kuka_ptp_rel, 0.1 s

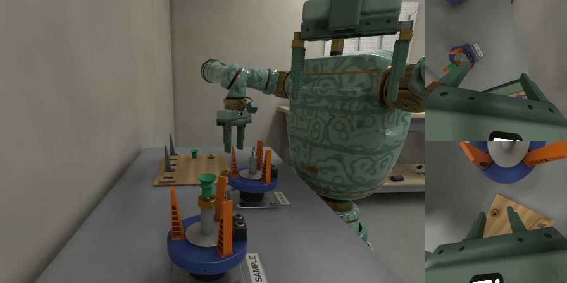R joints 111 23 -99 107 -112 100 -54, 441 -59 121, 0 0 -100, 96 27 0, 46. L joints 140 48 -113 77 160 -130 102, 525 354 313, 0 0 -100, -48 88 0, 110. Torso joints 278. Base. Camera 854 599 330, -44 -86 -24, -89 46 0

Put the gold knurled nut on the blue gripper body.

R: PTP_REL {A1 -0.79, A2 2.18, A3 -1.48, A4 1.86, A5 -0.98, A6 -1.87, A7 -4.00}
